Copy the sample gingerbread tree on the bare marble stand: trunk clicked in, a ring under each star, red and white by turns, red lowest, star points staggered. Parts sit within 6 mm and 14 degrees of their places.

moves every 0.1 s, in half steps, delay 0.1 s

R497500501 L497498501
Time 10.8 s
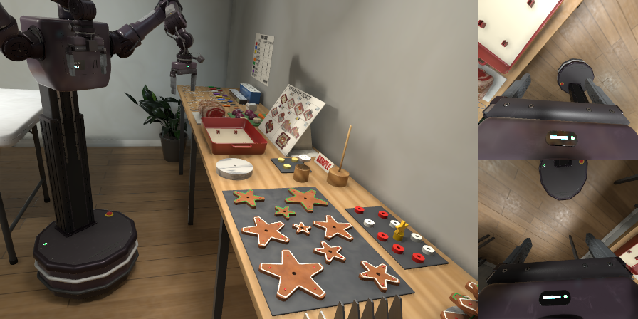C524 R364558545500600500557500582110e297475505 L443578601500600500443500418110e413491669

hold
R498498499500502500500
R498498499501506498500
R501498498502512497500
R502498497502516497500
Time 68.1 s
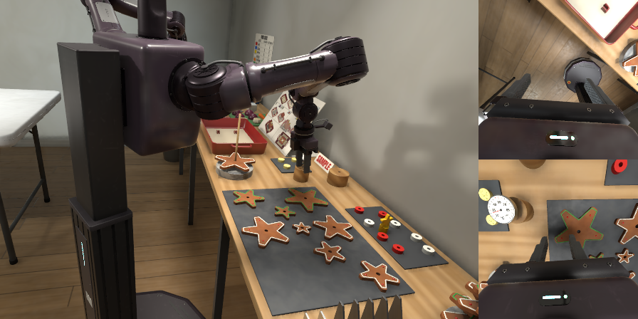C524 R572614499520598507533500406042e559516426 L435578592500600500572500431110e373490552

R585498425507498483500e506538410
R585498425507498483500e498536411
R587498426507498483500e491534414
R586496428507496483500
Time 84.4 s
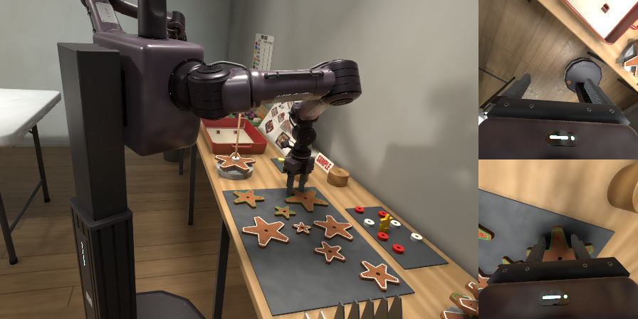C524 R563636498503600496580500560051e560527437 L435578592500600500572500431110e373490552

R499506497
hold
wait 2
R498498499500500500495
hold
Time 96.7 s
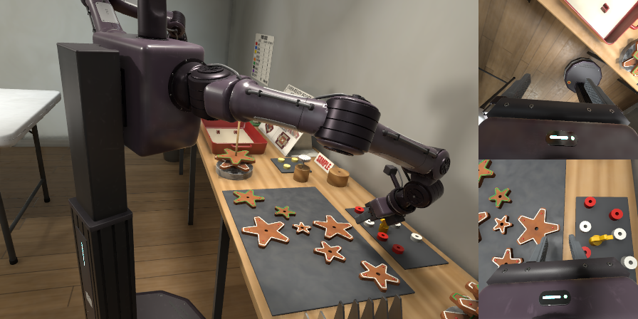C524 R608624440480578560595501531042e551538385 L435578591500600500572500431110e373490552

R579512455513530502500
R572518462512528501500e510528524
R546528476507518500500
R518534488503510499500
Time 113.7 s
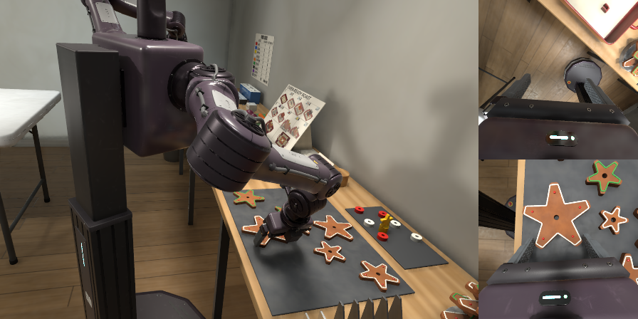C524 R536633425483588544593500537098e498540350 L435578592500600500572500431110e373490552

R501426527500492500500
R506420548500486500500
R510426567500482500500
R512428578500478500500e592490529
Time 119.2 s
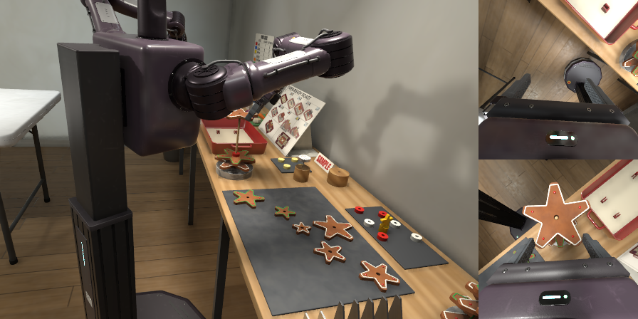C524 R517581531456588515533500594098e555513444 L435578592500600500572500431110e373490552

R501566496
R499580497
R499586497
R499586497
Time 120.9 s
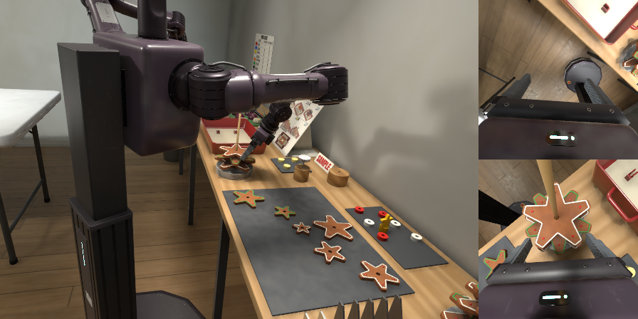C524 R518615531455588516533500594110e557530448 L435578592500600500572500431110e373490552

R546454478500506500460
R575462464500510500460e510474454
R588482454501520503500e514488437
R585502447504530505460
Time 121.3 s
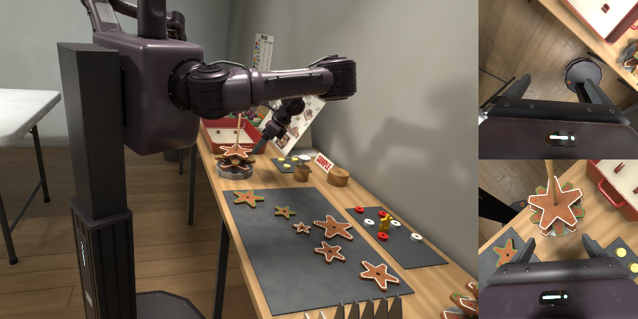C524 R532607524456588520541500591080e560525436 L435578592500600500572500431110e373490552

R583512443504536505462
R583510443501538506500
R582508445502536504500
R582508445504536505500
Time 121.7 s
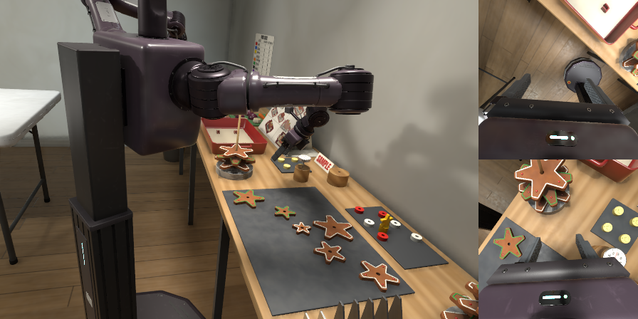C524 R550610512460585534565500576062e561530417 L435578592500600500572500431110e373490552

R582504445504536505500
R585502444505536503500
R583502446505536503500
R585504444505538503500
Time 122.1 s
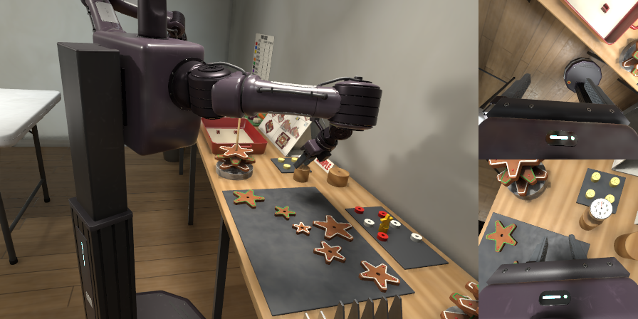C524 R569611500469583547583500555042e558533401 L435578592500600500572500431110e373490552

R585502444503536502500
R585502444504536501500
R586502445506536502500
R585502444506536502500
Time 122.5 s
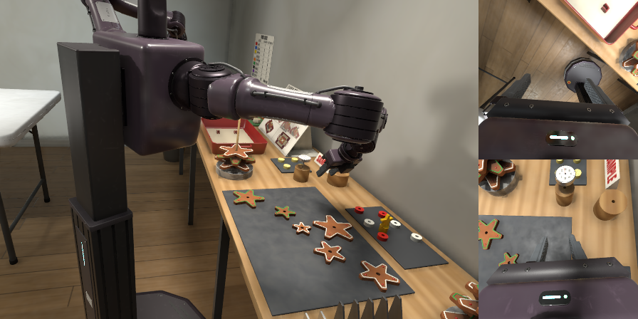C524 R588612487482580557595500530042e553536390 L435578592500600500572500431110e373490552

R585500444506538502500
R586502442504538501500
R587502444506536499500
R585504444506536499500
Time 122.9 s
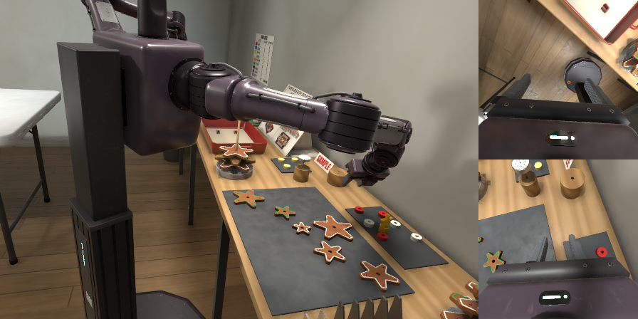C524 R607613474498578563600500503042e550537384 L435578592500600500572500431110e373490552

R583506443506536499500
R584510441506536499500
R585516444507538497500
R582522445507538497500
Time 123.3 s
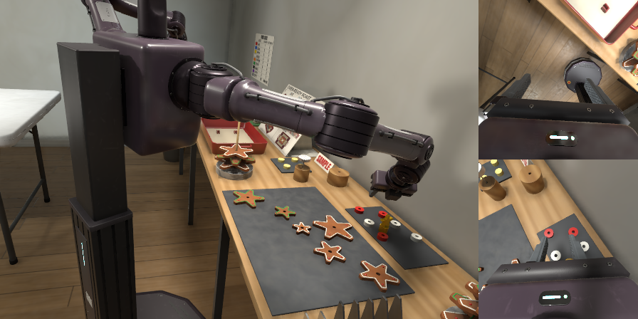C524 R626615461516575565597500475042e549539382 L435578591500600500572500431110e373490552

R580530443504536498500
R578534447505536496500e512508518
R573540451505534496500
R561542457505530496500
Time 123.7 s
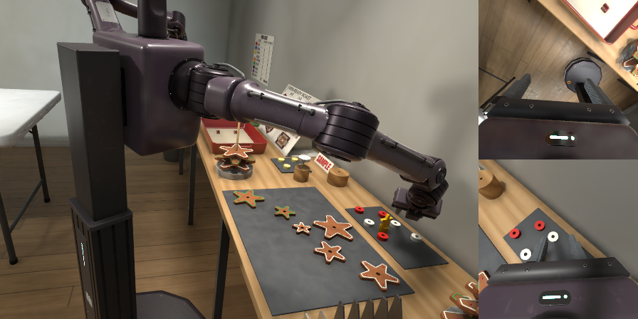C524 R643623449534572561587501450042e551541385 L435578591500600500572500431110e373490552

R536546472502520497500
R515542489501508498500
R501524498
R497506501
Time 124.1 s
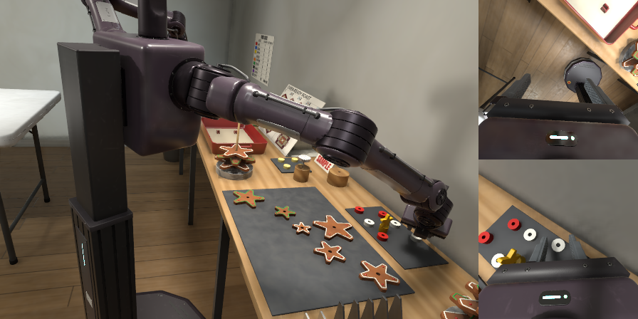C524 R649632445540571558582501443042e553545390 L435578591500600500572500431110e373490552

hold
hold
hold
hold
R495498504
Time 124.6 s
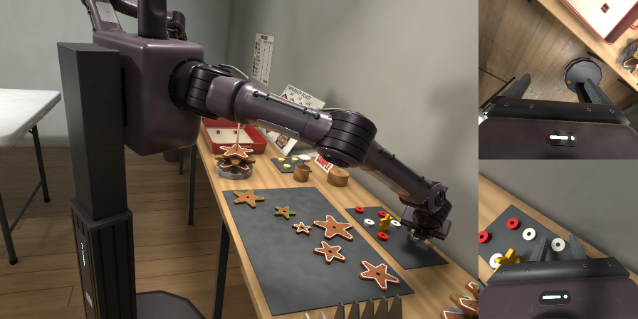C524 R649632445540571558582500443042e553545390 L435578591500600500572500431110e373490552

R495496504
R496496502500502500500
hold
hold
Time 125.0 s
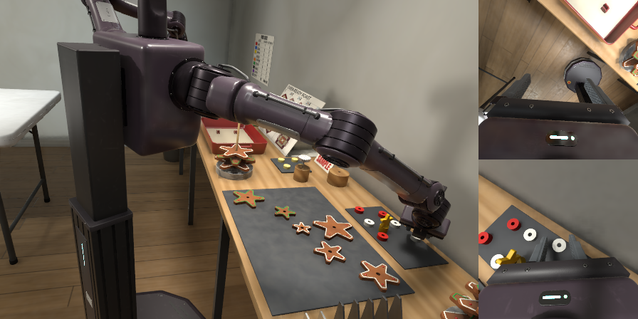C524 R648632446541571558581500442042e553545389 L435578591500600500572500431110e373490552

R497504498
R498512496
R497514498
R497512501
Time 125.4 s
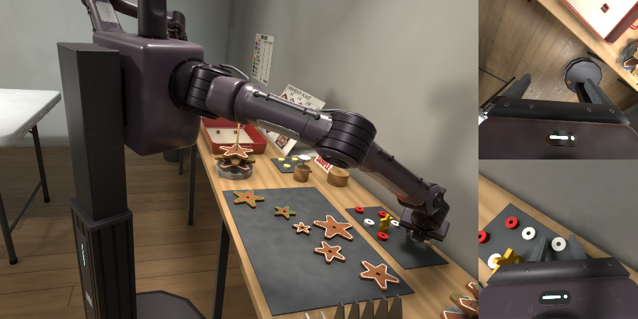C524 R648634445541571558581501442042e553546390 L435578591500600500572500431110e373490552

R498506499
hold
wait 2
R497498501500500500482
hold
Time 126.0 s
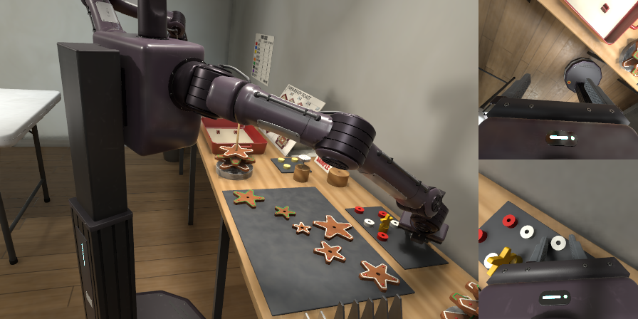C524 R648635445541571558581501442042e553547391 L435578591500600500572500431110e373490552

hold
hold
hold
hold
R497486501
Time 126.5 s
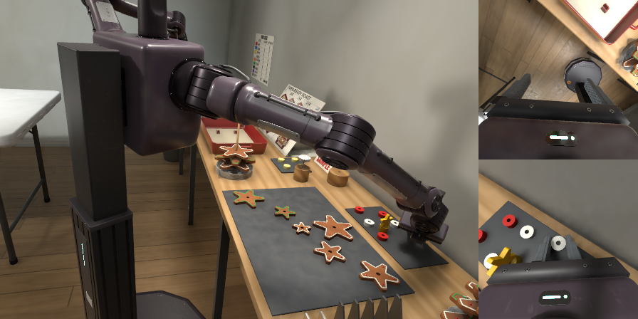C524 R648636445541571558581501442029e553547391 L435578591500600500572500431110e373490552

R497464501
R484446506498496499500
R462434520500492500500
R439434536500488500500
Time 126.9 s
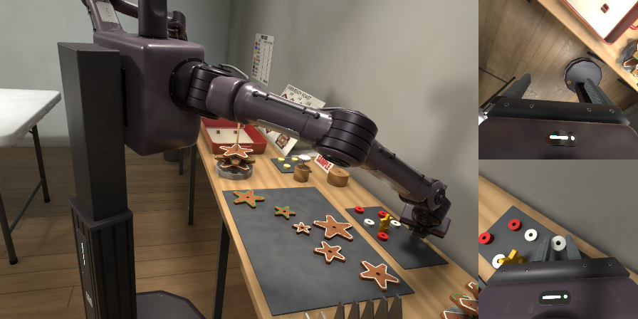C524 R646628447540571558582500443029e550542385 L435578591500600500572500431110e373490552

R420446549500482500500
R411456555500480500500
R409460559500480500500
R407460557500480500500
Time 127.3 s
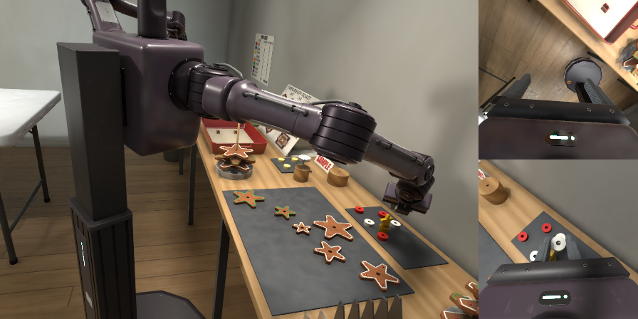C524 R629616458533571563589500454029e544539376 L435578591500600500572500431110e373490552

R407462557502480501500
R408462556502478501500
R408464556500478500500
R405464556500480500500
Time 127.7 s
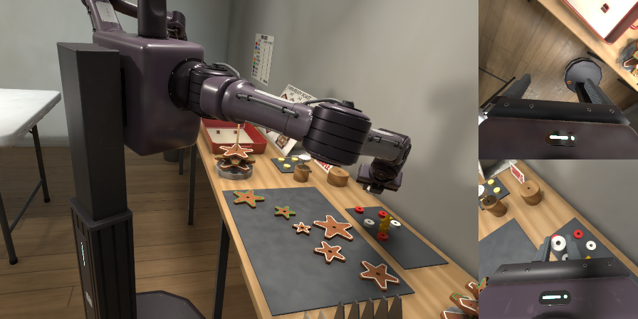C524 R610608471523571567595500469029e541538372 L435578592500600500572500431110e373490552

R405466556500480500500
R407466555499480502500
R408464556502480501500
R408464556502480501500
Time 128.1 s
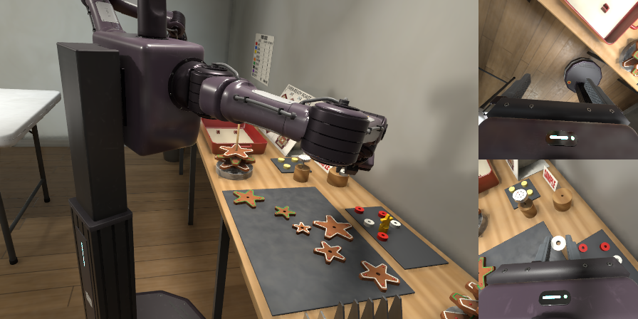C524 R590601484512571569599500483029e541538372 L435578592500600500572500431110e373490552

R407466555500480500500
R405466556500480500500
R407466555500480500500
R407466555500480500500e528488536 Le504500501
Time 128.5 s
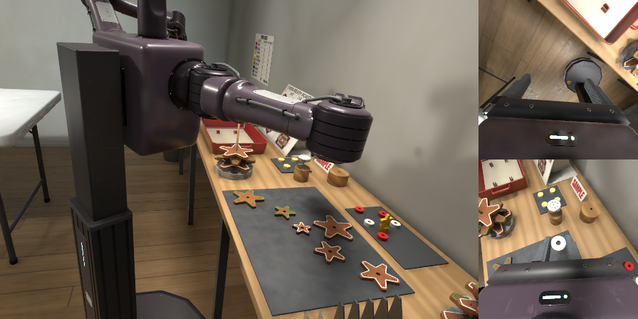C524 R570594496502571571600500498029e545537377 L435578592500600500572500431110e373490552

R407464555500480500500
R407462555500480500500
R405466554499480502500
R408466553502480501500
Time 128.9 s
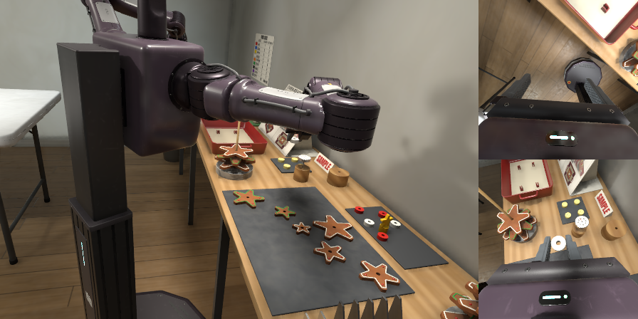C524 R550586509491571570599500513029e552534387 L435578592500600500572500431110e373490552

R408466553502480501500
R409464551500480500500
R406464552500480500500e525470580
R408464553500480500500e520466584
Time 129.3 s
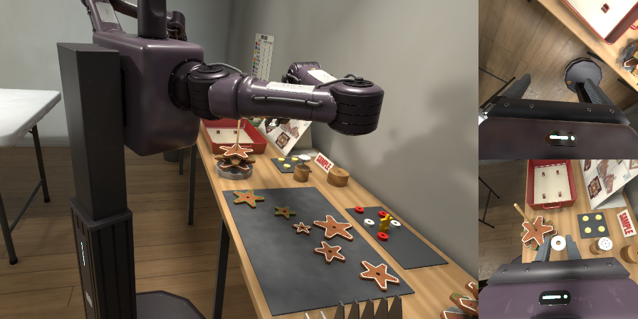C524 R530579522480571568596500528029e558529403 L435578592500600500572500431110e373490552

R409464551500480500500e513470591
R417468547502484501500e507476582
R428482538502488501500
R450496526
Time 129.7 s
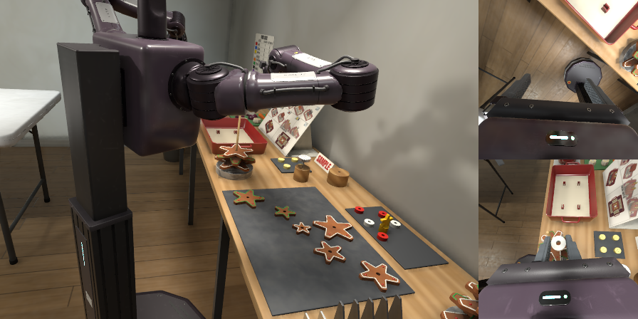C524 R511572534471571564592500540029e560523421 L435578592500600500572500431110e373490552

R474512513
R489516502
hold
hold
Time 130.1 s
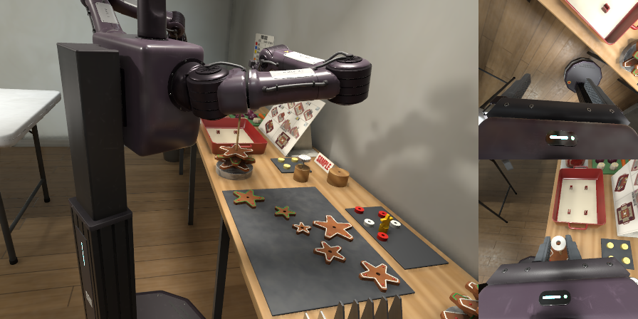C524 R506574537470571564591500542029e560524425 L435578592500600500572500431110e373490552

hold
R499500497
hold
hold
R503500495
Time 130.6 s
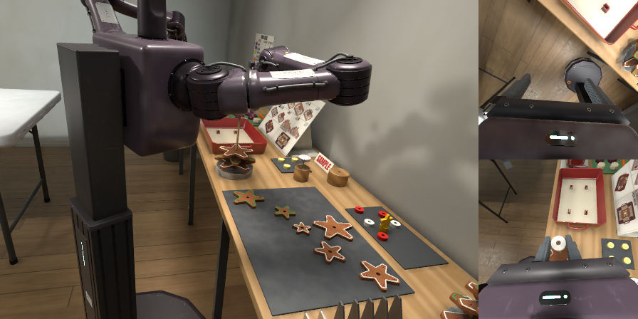C524 R506575537470571564591500542029e560524425 L435578592500600500572500431110e373490552

hold
hold
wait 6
R499498494
hold
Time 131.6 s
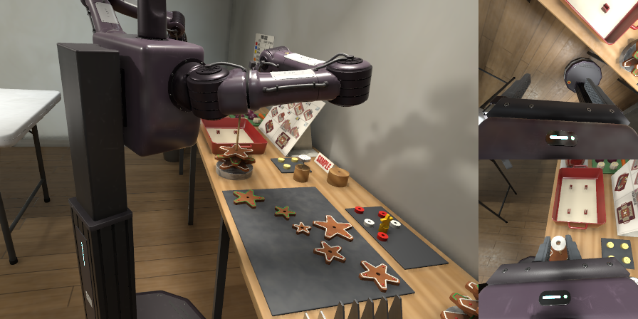C524 R506575536470571564591500542029e560524425 L435578592500600500572500431110e373490552

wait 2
R499500497
R499504497
R499506497
R499506497
